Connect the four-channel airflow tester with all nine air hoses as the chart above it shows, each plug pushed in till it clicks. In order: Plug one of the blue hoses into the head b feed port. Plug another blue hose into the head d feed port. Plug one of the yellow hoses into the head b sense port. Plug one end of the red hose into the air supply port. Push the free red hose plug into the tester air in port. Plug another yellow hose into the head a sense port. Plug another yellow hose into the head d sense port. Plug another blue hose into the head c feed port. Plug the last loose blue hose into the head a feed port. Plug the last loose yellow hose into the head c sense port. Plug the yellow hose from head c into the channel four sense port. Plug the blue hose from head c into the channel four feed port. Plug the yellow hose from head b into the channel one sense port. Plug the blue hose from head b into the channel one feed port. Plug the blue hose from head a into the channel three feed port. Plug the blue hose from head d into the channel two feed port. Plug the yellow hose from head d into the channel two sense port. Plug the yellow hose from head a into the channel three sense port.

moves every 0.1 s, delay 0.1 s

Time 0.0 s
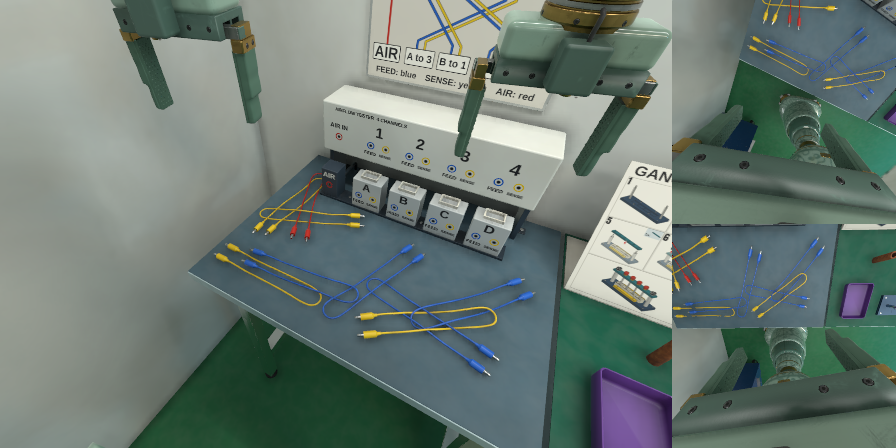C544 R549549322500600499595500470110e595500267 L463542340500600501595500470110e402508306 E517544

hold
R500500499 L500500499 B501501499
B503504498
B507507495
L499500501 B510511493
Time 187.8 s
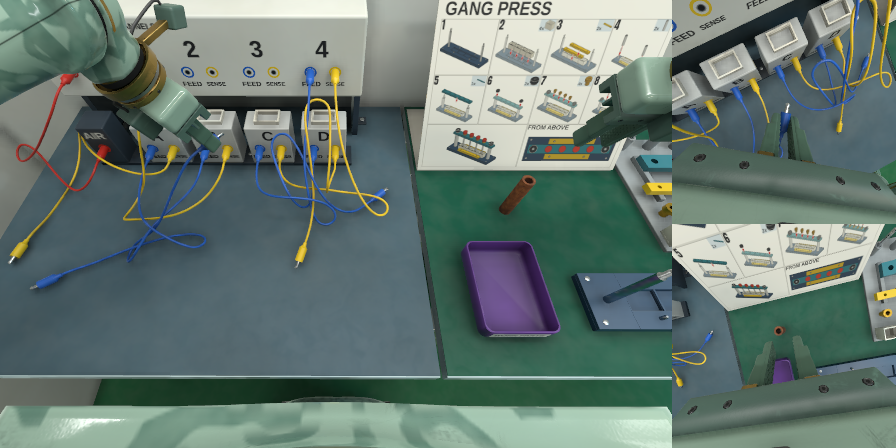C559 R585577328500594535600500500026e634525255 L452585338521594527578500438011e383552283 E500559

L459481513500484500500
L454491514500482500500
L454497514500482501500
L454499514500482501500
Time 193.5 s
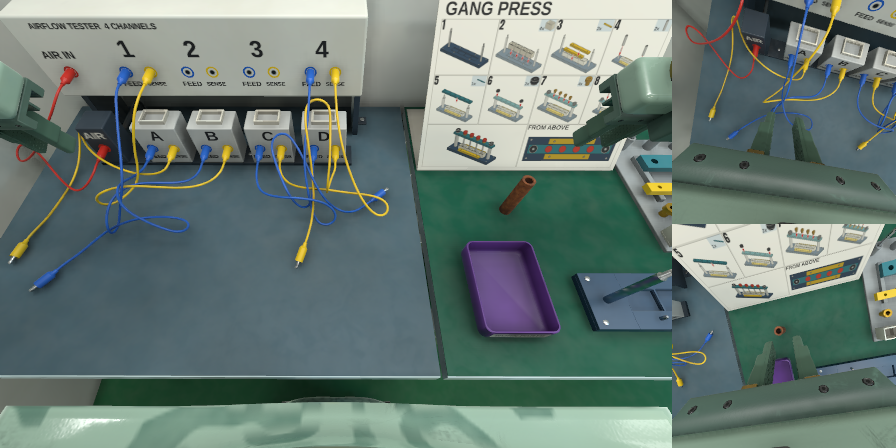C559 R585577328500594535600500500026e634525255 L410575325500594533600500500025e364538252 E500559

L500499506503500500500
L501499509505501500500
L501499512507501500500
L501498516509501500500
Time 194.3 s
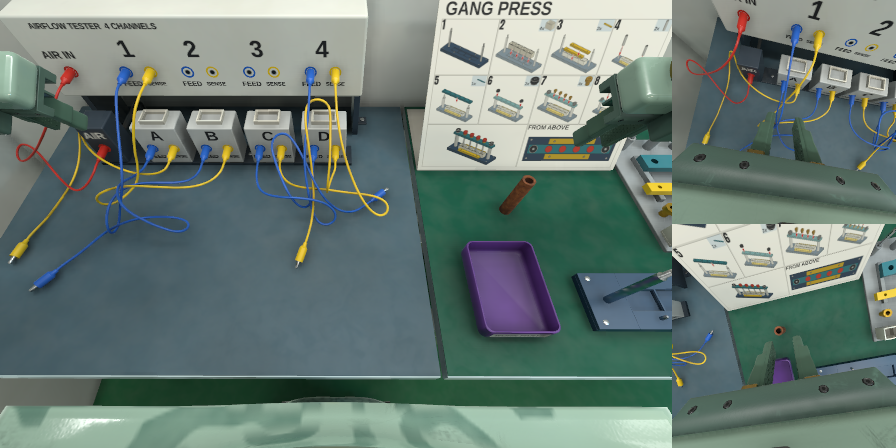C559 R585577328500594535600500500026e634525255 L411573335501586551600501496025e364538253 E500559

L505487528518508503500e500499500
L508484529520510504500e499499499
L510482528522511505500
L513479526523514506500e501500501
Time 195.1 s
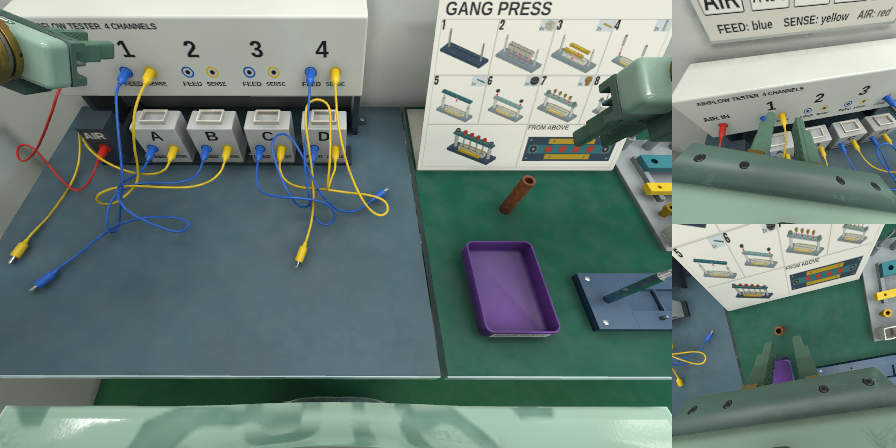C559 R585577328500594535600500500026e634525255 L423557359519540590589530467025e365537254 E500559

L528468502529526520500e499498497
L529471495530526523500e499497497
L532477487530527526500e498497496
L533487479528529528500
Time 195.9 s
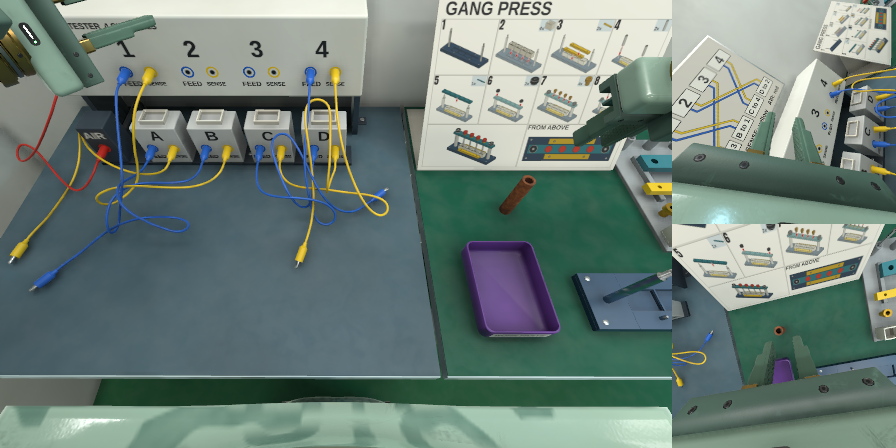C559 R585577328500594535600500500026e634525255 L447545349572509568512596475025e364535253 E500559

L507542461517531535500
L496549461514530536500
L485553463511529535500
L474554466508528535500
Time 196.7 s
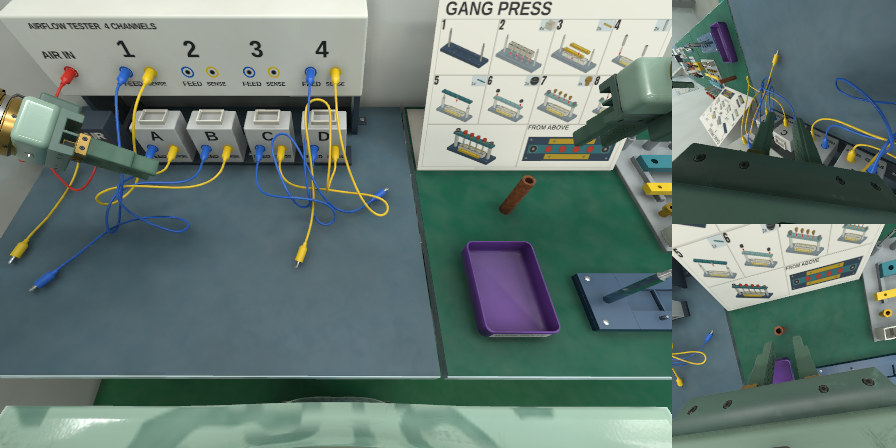C559 R585577328500594535600500500026e634525255 L436585319567573512429559538025e364534250 E500559

L446529479496516529500
L446523480494514528500
L448516482493512525500
L451510483493510523500e500496502
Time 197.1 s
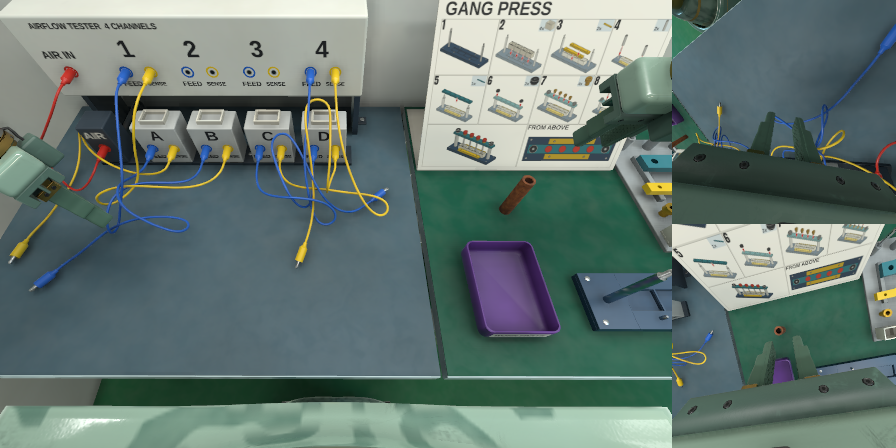C559 R585577328500594535600500500026e634525255 L413598310532595495422529555025e363534249 E500559

L456505485493507521500e500495501
L461502487493505519500
L465500488493504516500
L470498489494503514500
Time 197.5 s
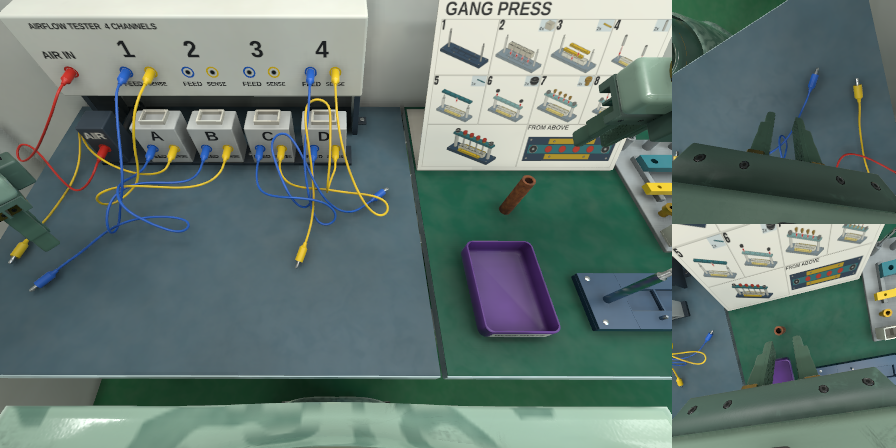C559 R585577328500594535600500500026e634525255 L394602304501599484422511562025e363533248 E500559

L474498490494502512500
L480497492495501510500
L484497494497501508500
L489497495498501506500
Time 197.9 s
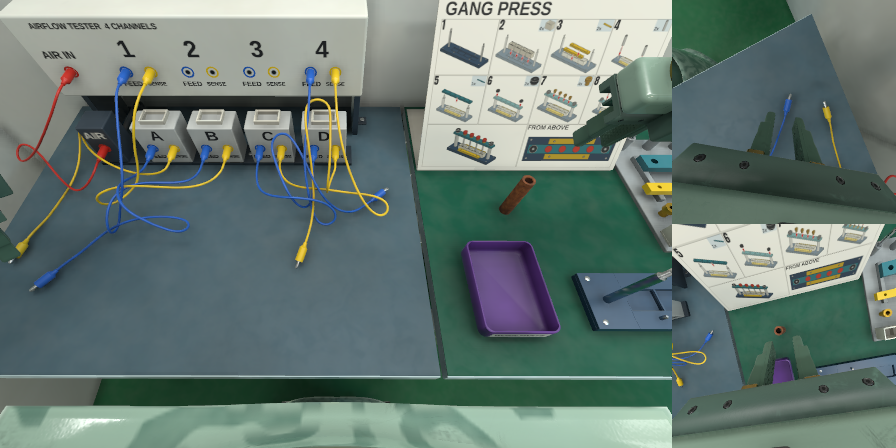C559 R585577328500594535600500500026e634525255 L382601300484596476423503563025e363532248 E500559

L493498497
L497499499499500501500
L499500499499500501500
hold
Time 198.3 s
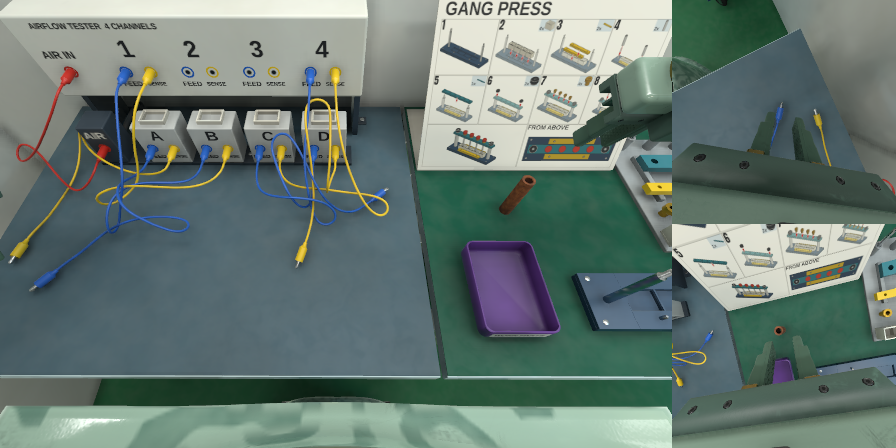C559 R585577328500594535600500500026e634525255 L379600299479594474423500564025e363532248 E500559

hold
L501502500
L501513500
L500524500
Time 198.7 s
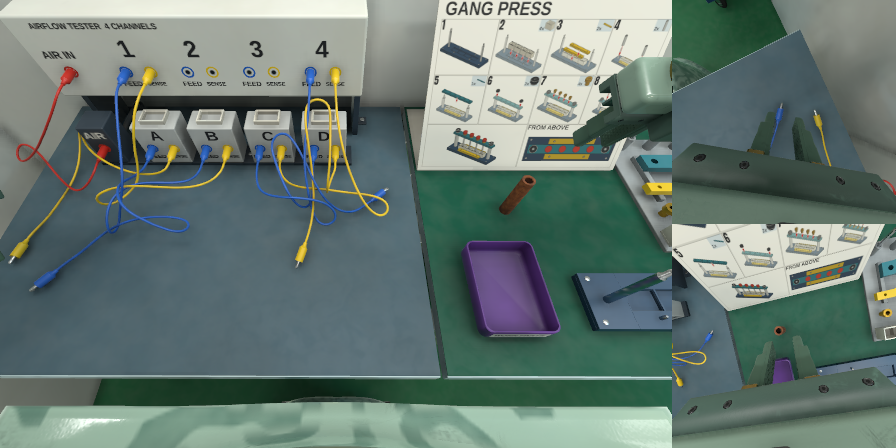C559 R585577328500594535600500500026e634525255 L379601299478594474423500564025e363532248 E500559

L500530499
L501529499
L501517499
L500505500
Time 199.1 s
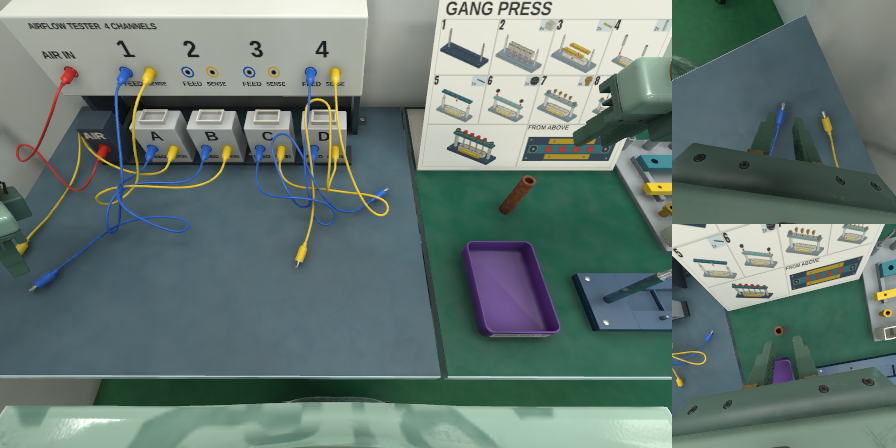C559 R585577328500594535600500500026e634525255 L379612298478594473423500564025e364534252 E500559

hold
hold
L501511499
L501522499
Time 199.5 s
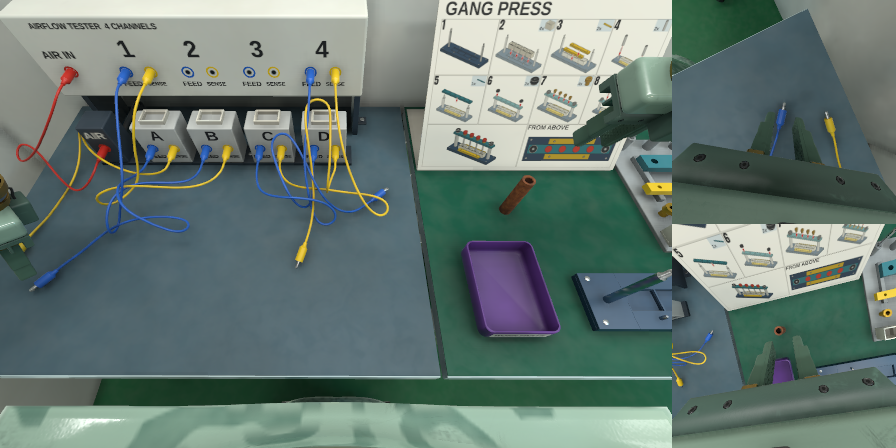C559 R585577328500594535600500500026e634525255 L379616299478594474423500564025e364535253 E500559

L501522499
L501516499
L500512499
L500509499
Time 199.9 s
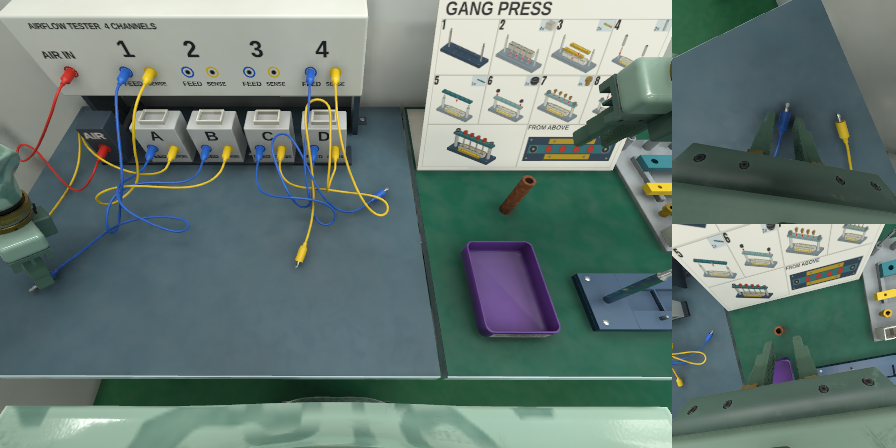C559 R585577328500594535600500500026e634525255 L380623298478594473423500564025e365536255 E500559

hold
L500501500
hold
hold
L500499500500500499474
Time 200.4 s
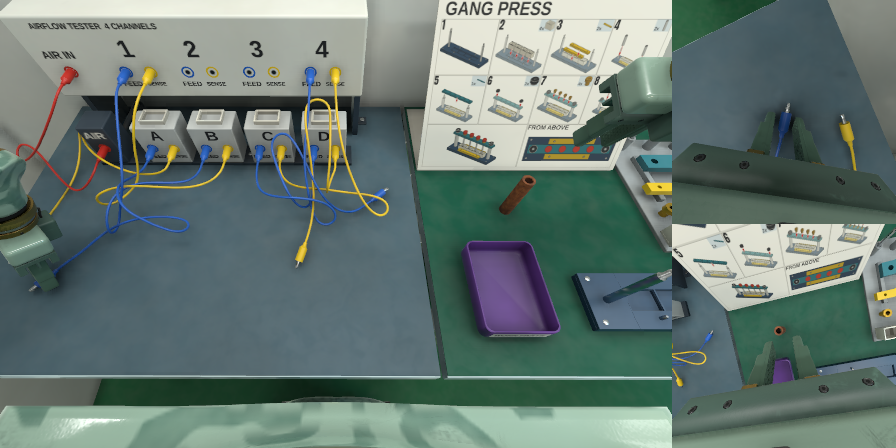C559 R585577328500594535600500500026e634525255 L380625298478594474423500564025e365537256 E500559

hold
hold
hold
L500492500500502500500
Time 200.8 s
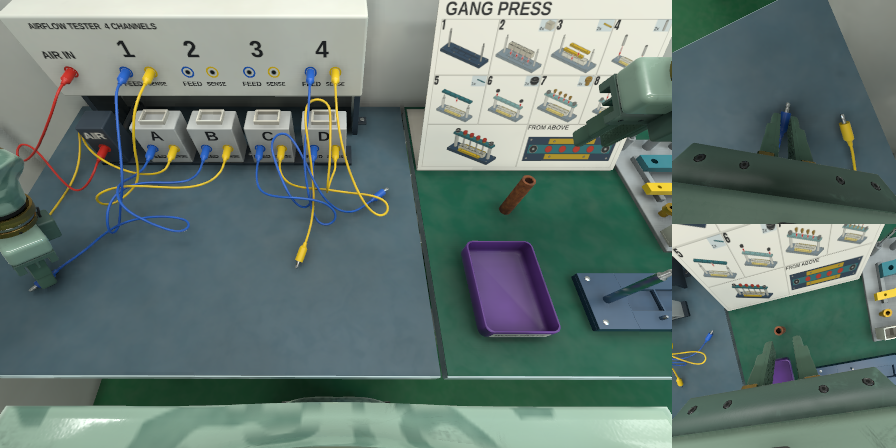C559 R585577328500594535600500500026e634525255 L380625298479594474423501564011e365537256 E500559

L500478500500504500500
L500467500500509500500
L499464500500514501500
L498464501500518501500
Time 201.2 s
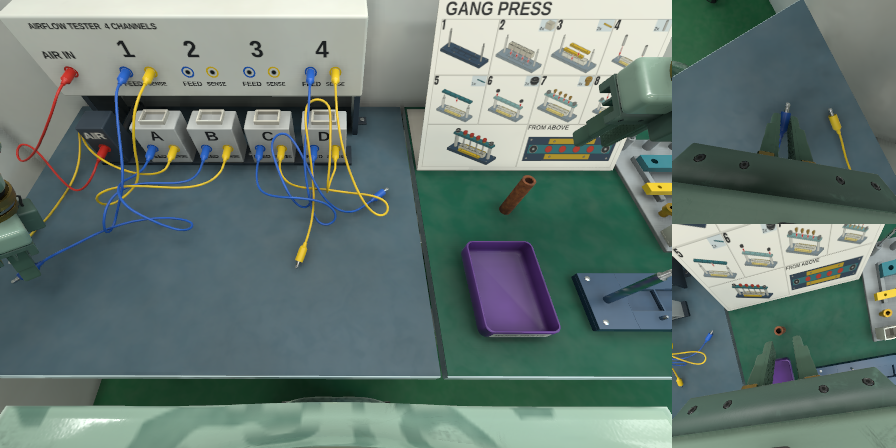C559 R585577328500594535600500500026e634525255 L379615299476594477430500572011e364535252 E500559

L499463501499519500500
L500463502499519500500
L501463503499519501500
L505465505500519501500
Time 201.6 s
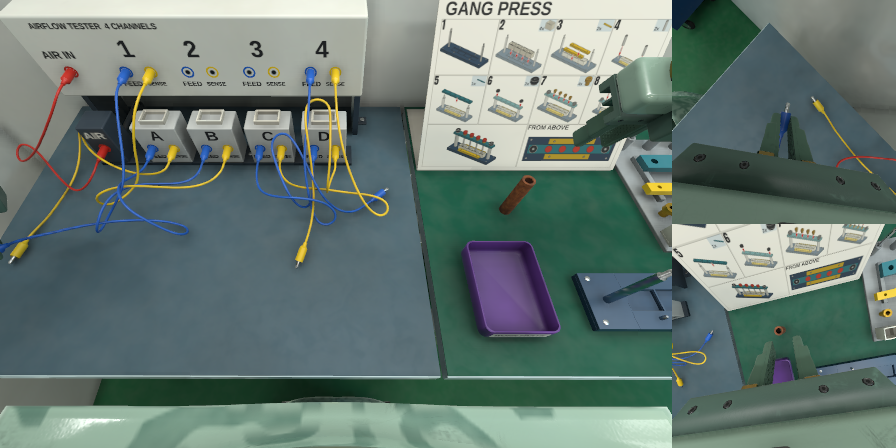C559 R585577328500594535600500500026e634525255 L379599299471594484453500588012e363534245 E500559

L511468508500519500500
L518473512499519500500
L524479516499519500500
L529486519500520500500
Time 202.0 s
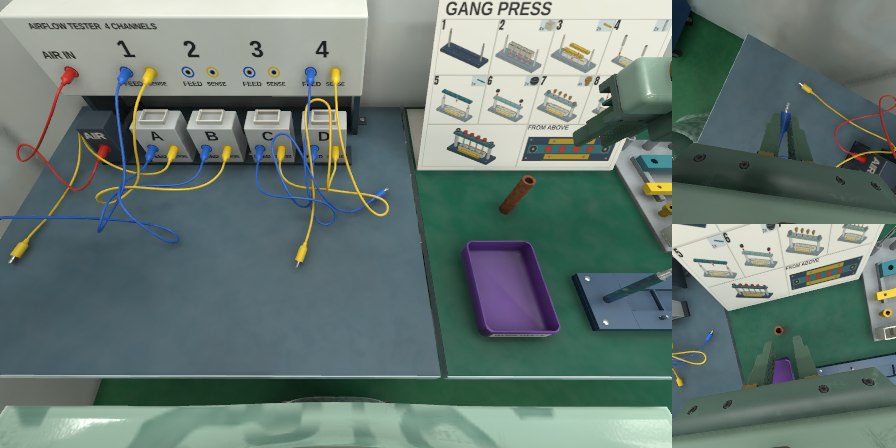C559 R585577328500594535600500500026e634525255 L385586304467594493480500598012e363531246 E500559

L530493519500519500500
L531496519500519499500
L532496520500519499500
L531496519500519499500
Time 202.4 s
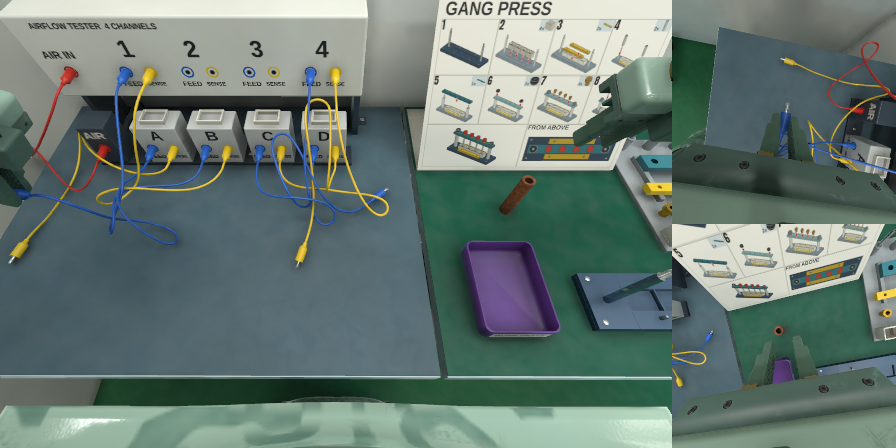C559 R585577328500594535600500500026e634525255 L398583312466594502509501600012e366526257 E500559

L532497519500519499500
L531497520501519499500
L531497520501519499500
L531496519500518499500
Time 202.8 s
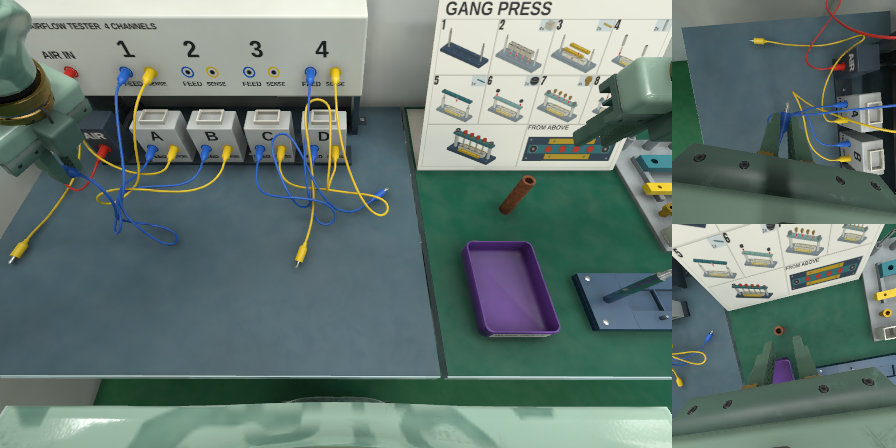C559 R585577328500594535600500500026e634525255 L412582321468594512536500593012e372522269 E500559

L533496519500519499500
L532497519501519500500
L532497520501519500500
L532497519500519499500
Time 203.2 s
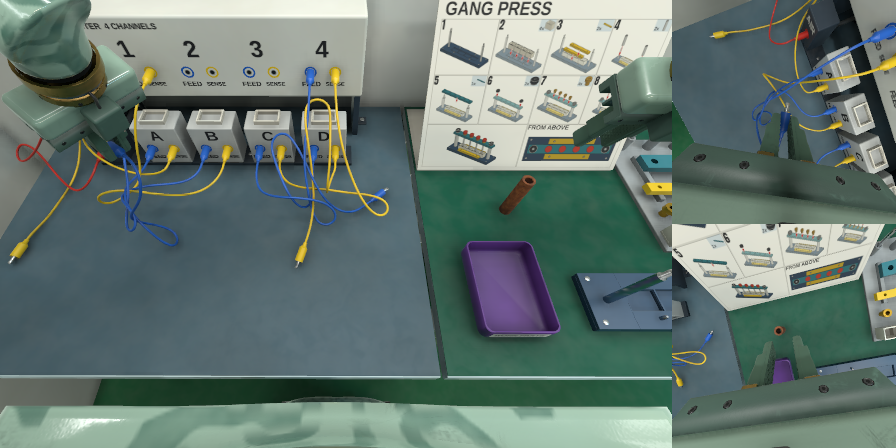C559 R585577328500594535600500500026e634525255 L426580329472594521561501579012e379519278 E500559

L532496519500519499500
L532496519500519499500
L532496519501519499500
L532496519501519499500
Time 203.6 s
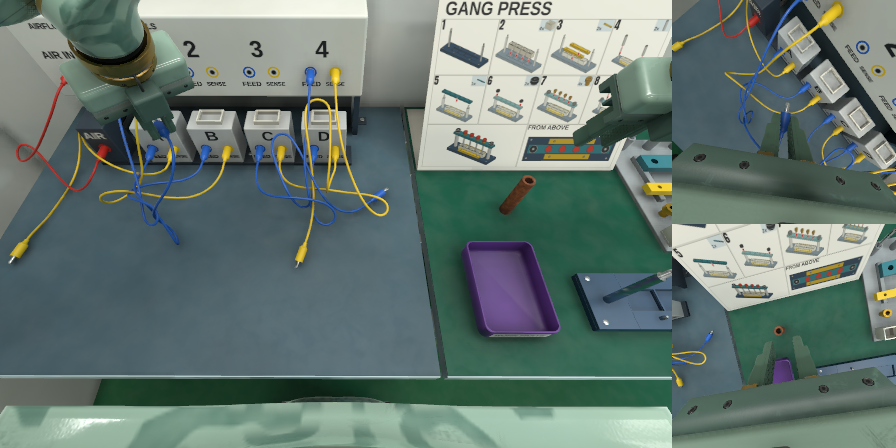C559 R585577328500594535600500500026e634525255 L440579338480594527581501559012e388517287 E500559

L532496519500519500500
L532497519500519500500
L530498521501519499500
L527501524501519499500
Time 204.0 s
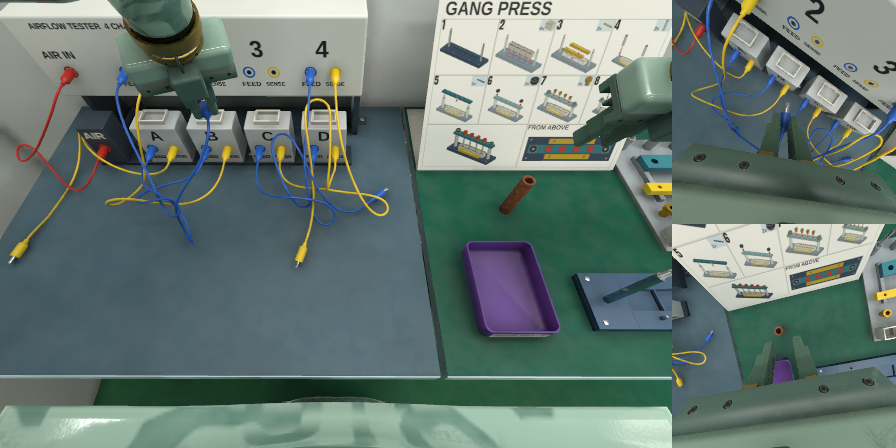C559 R585577328500594535600500500026e634525255 L454578346488594532594501533012e397517294 E500559

L523504527501519500500
L516508531500517500500
L509513535500515499500
L503512529501510499500
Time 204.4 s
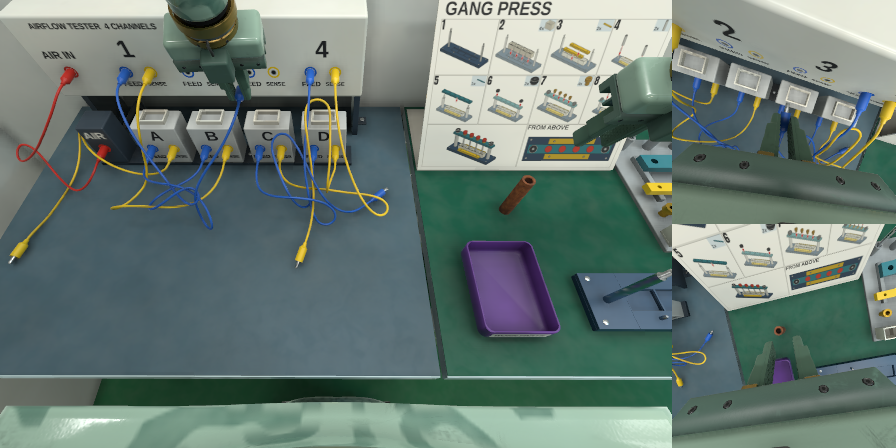C559 R585577328500594535600500500026e634525255 L463580359497594533600501507012e405519299 E500559

L499506514
L498500503501501500500
L499499499
hold
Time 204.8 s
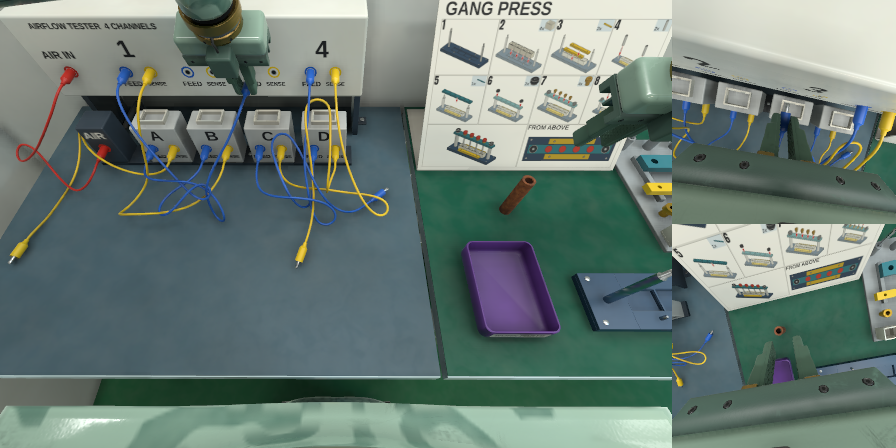C559 R585577328500594535600500500026e634525255 L464583365500594534600500499012e407522301 E500559

hold
hold
hold
L499498504504499500500
L498498509507499500500
